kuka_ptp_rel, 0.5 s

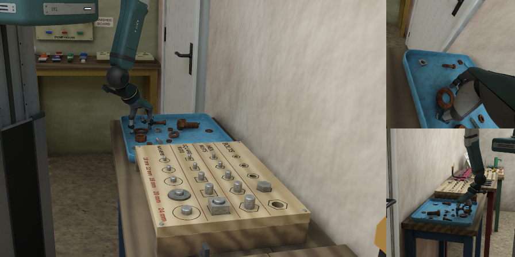R joints -69 85 112 -55 6, 181 366 24, -5 2 -100, 43 90 0, 42, tips 15 8 125, 15 86 126, 7 44 74. Torso joints 906. Base. Camera 817 -826 486, -32 89 -32, 93 36 5

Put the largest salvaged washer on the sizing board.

PTP_REL {A1 -0.06, A2 0.58, A3 -0.61, A4 0.03, A5 0.05}
GRIP(34.6)
SET_thumb({thumb_x -0.1, thumb_y 4.9, thumb_z 0.0})
SET_index({index_x 0.0, index_y -4.2, index_z 0.0})
